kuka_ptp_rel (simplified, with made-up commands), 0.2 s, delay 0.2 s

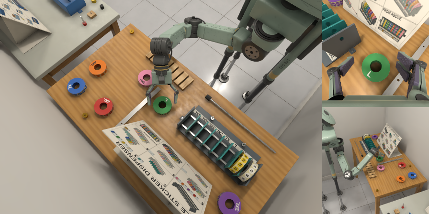R joints 90 67 -63 117 -82 82 -22, 680 -150 71, 50 50 -71, 71 -71 0, 106. Torso joints 582. Base. Camera 900 89 904, -22 -26 -94, -70 72 -3

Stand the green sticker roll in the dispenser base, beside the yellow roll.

PTP_REL {A1 1.10, A2 -2.00, A3 -2.18, A4 0.40, A5 -1.84, A6 -0.70, A7 -1.41}
